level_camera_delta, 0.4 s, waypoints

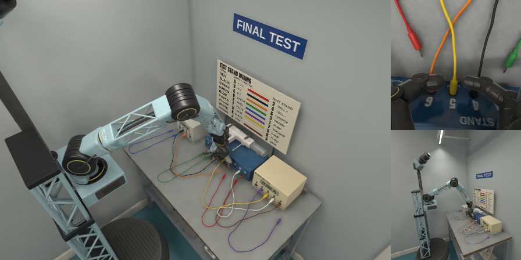R 109 1288 1050, 7 100 7, -68 0 73, 26, tips 0 -29 156, 30 122 159, 0 20 160, -30 123 159. Camera 1326, -3 69 72, 100 4 0

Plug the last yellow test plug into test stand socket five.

R498488496500499500496t500505502i500503498m500501501r500502498
